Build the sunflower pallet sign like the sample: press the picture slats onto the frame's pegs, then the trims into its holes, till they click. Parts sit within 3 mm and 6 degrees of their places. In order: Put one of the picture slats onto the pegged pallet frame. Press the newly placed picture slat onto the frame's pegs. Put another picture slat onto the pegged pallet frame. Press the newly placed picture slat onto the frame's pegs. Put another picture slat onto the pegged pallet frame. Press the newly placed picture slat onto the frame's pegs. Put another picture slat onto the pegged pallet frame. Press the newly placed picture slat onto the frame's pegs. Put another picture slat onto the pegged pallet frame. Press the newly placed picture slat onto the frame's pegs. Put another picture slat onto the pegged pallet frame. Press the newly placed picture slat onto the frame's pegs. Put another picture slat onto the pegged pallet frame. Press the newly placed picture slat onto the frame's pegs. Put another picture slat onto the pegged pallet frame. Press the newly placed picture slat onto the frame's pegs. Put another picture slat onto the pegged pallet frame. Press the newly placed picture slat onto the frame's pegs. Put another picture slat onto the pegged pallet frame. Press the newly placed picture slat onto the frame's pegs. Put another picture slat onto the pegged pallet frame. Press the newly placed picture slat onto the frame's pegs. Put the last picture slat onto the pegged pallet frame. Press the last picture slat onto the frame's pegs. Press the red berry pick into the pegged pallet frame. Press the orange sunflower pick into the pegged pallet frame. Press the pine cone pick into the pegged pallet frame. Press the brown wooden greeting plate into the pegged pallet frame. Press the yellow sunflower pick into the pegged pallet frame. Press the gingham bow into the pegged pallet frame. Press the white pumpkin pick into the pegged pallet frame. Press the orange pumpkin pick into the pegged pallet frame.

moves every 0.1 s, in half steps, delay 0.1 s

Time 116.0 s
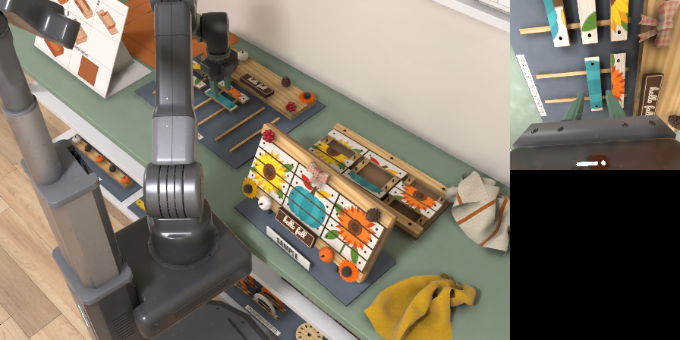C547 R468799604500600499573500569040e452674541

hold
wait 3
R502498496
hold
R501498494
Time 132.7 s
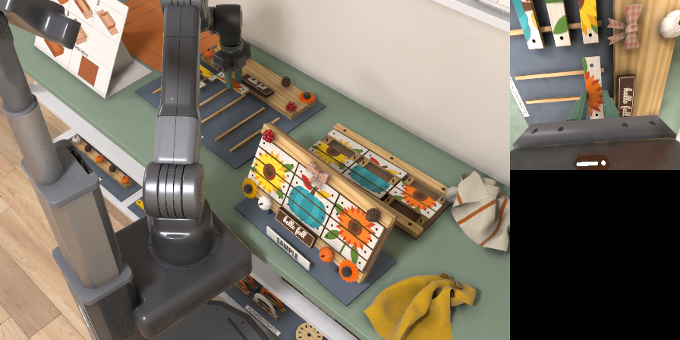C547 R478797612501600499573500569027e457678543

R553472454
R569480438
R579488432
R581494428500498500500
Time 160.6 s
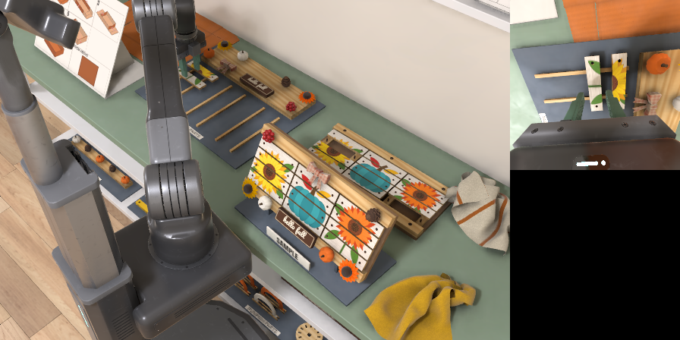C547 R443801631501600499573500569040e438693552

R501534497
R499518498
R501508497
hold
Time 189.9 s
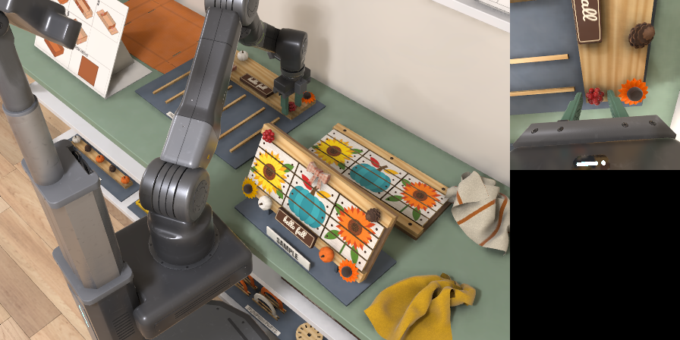C547 R521804590500600499572500569046e483678538

R499498498502500499460
R499498498502500499460
R501498497500500500460
hold
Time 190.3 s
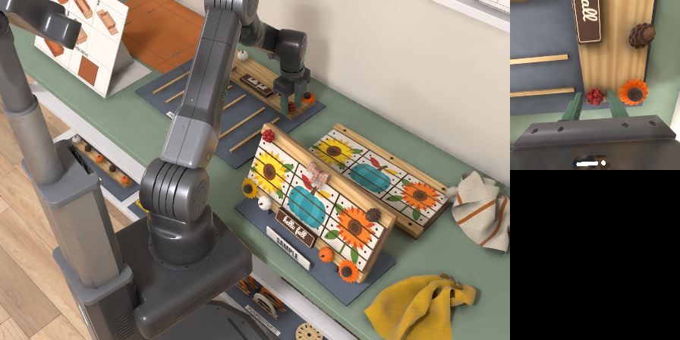C547 R521804590501600500572499569034e483678538

R501498497500500500466
R499498498
R499496498
R499486498
R501472497
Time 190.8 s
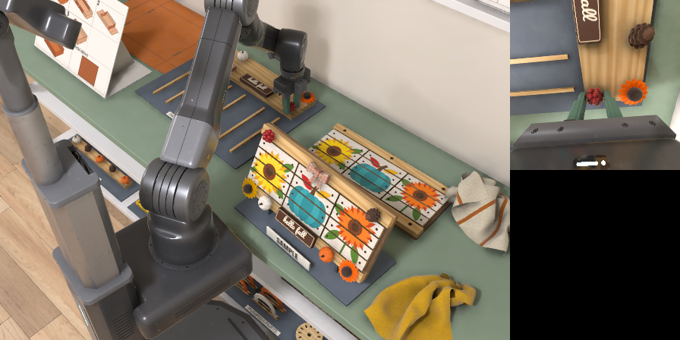C547 R521803590501600500572500569033e483678537

R501458497
R501450497
R499448498
R499454498
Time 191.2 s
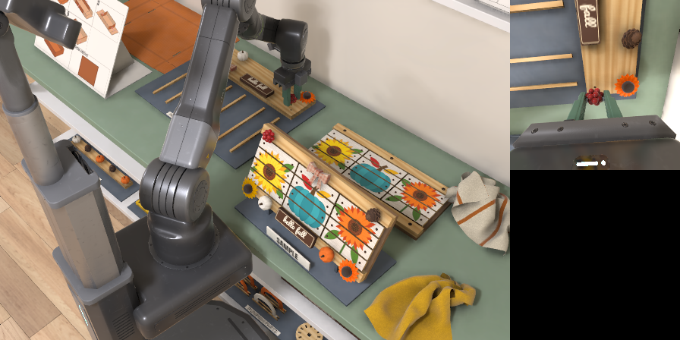C547 R521794590501600500572499569033e481672533

R499472498
hold
hold
hold
R512484489
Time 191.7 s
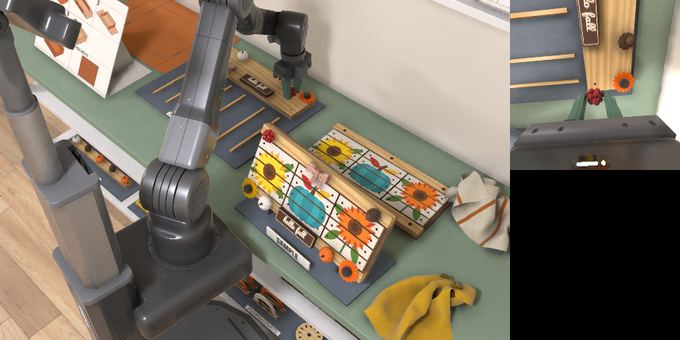C547 R521790590501600500572500569033e481671532

R529470478
R547468463
R564476452500498500500
R578484444
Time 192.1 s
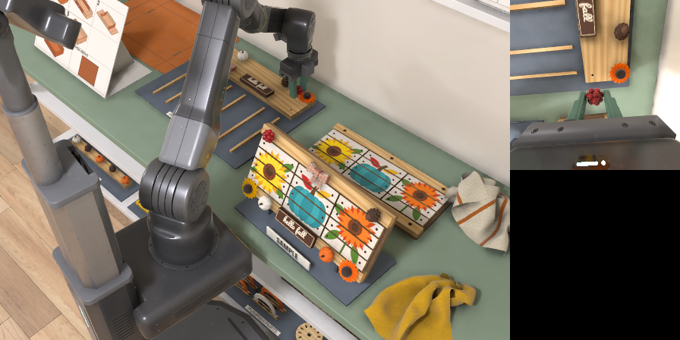C547 R529785585501600500572499569033e485667527

R585492440498498501500
R587500439498496501500
R583508441
R568514451499498498500
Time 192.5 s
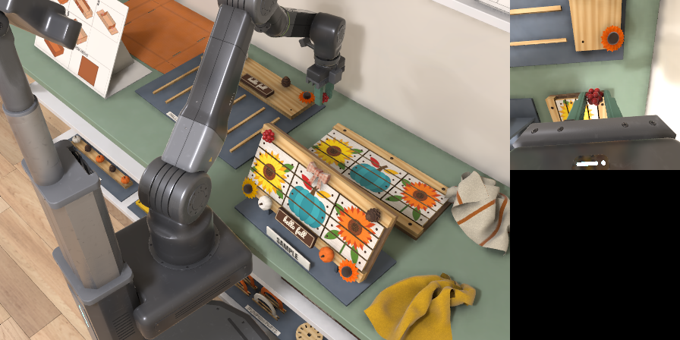C547 R547784572500600499570501571033e496668522

R550518464499498498500
R533524473
R522530483
R514534488
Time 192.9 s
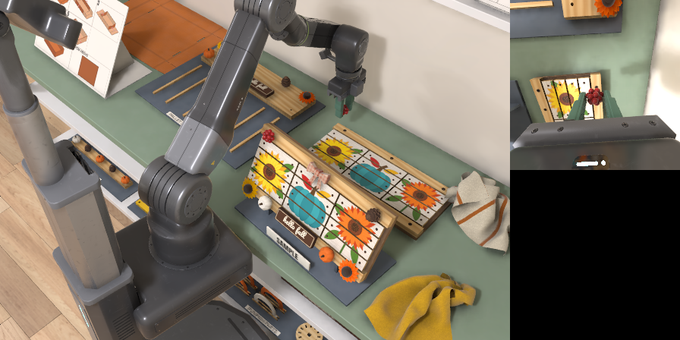C547 R558789565500600499570501572033e502672521

R507534493
R501528497
R499518498
R499510498
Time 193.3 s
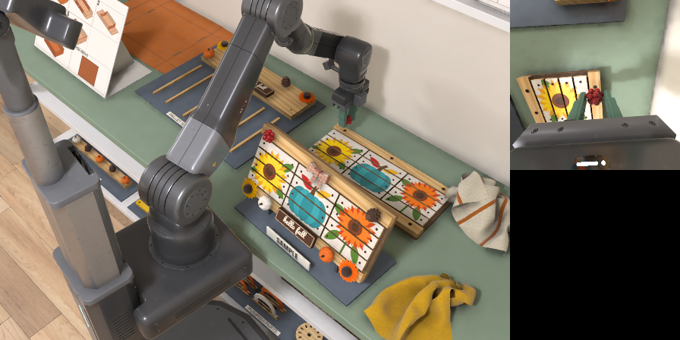C547 R559796564500600499570501572033e505675523

R499504498
hold
hold
R499506498502498499500
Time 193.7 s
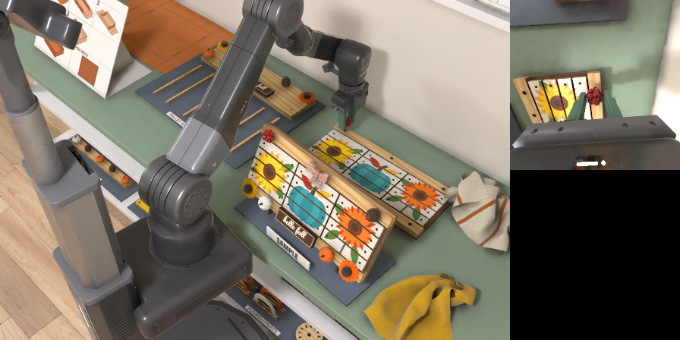C547 R559797564500600499570501572033e505676523

R497512499
R497512499
R500510500
R502510499
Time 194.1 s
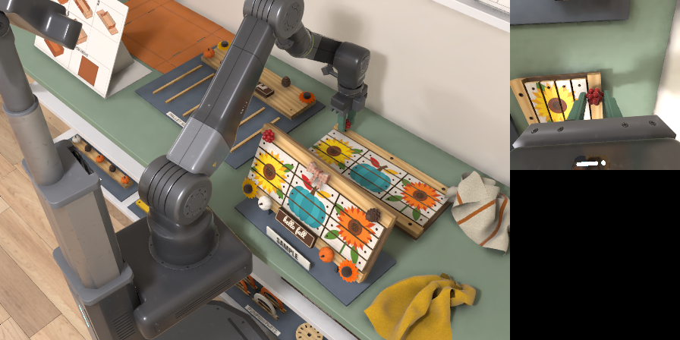C547 R559800565501600499569500572033e505677524

R499508498
R499504498
hold
hold
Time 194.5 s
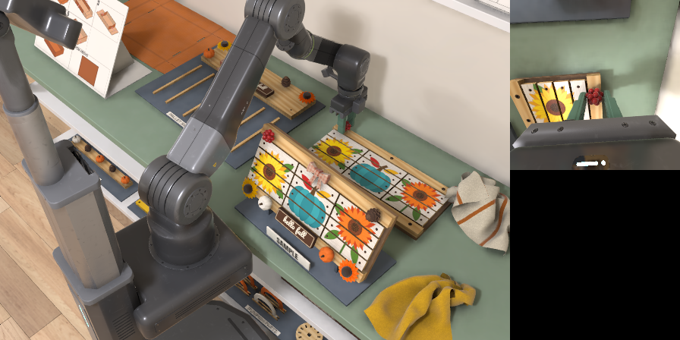C547 R559801565501600499569500572033e506678525

hold
R499504498
R499510498
R499514498
R499516498
